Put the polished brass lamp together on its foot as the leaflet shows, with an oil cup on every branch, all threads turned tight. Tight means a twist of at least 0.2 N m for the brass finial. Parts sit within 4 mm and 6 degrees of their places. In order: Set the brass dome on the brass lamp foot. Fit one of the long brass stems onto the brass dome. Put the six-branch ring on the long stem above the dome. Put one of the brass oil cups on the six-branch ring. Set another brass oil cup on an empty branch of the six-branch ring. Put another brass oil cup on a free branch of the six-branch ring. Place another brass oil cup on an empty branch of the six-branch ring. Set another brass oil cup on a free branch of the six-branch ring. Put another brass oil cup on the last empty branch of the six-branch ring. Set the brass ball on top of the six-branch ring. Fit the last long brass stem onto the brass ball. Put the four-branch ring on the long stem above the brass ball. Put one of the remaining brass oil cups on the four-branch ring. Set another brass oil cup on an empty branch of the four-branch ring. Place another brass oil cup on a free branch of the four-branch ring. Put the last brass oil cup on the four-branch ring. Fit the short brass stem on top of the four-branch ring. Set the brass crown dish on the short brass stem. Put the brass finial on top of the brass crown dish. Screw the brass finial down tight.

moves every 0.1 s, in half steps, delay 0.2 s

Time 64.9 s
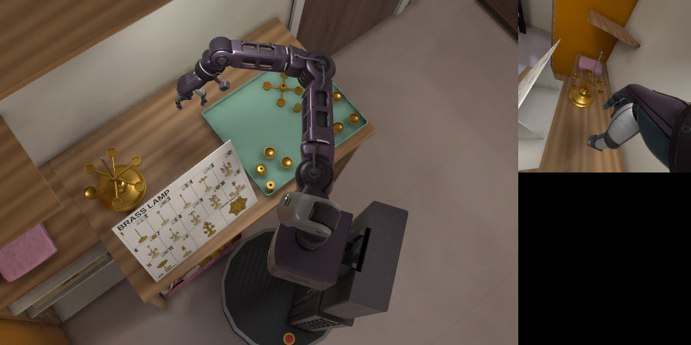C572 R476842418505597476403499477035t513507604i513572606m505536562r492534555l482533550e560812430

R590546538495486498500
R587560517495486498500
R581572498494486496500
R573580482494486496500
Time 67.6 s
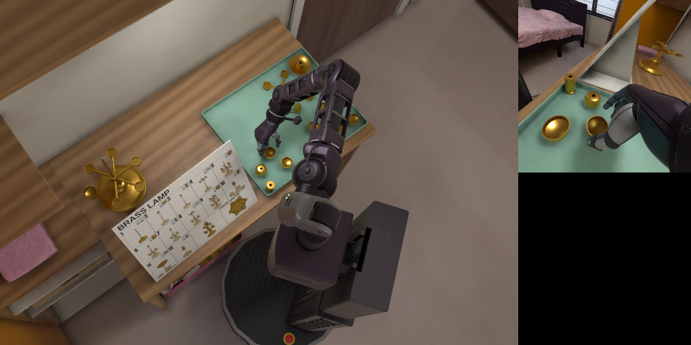C572 R536910410523591465417500445035t513507604i513572606m505536562r492534555l482533550e577816427

R499526498t500505500i500496500
R497530499
R497524499t500505500i500496500
Rt500504500i500495500
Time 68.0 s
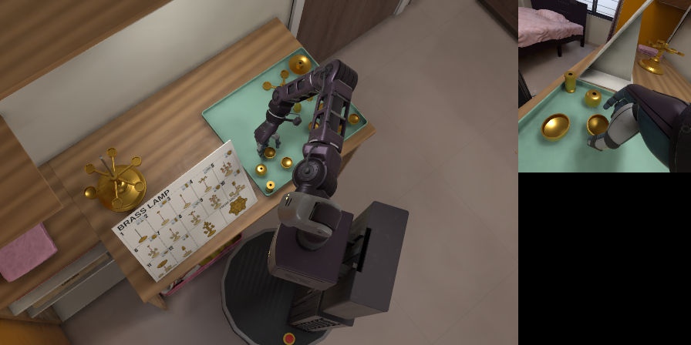C572 R536914410523591465417500445032t513509604i513570606m505536562r492534555l482533550e573818428

R499504498t500504500i500495500
Rt500504500i500495500
Rt500504500i500494500
R499498498t500499500i500499500
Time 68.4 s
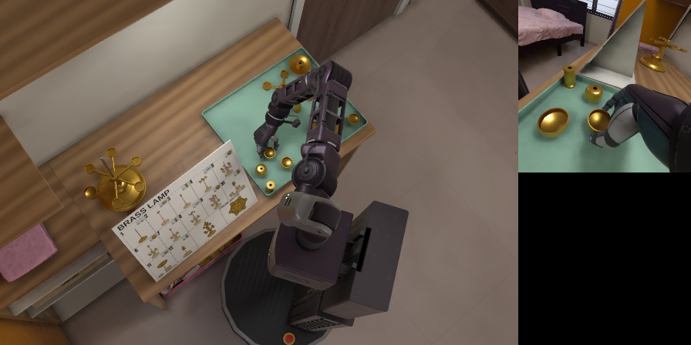C572 R536916410523591465417500445024t513513604i513564606m505536562r492534555l482533550e572819428

Rt500506499i501493498l500500499
Rt500513498i501487497m500500498r500500497l500500498
Rt501518497i502484496m500500497
Rl501500498
R499488498t502518496i502484496m500500497r500500498l501501498
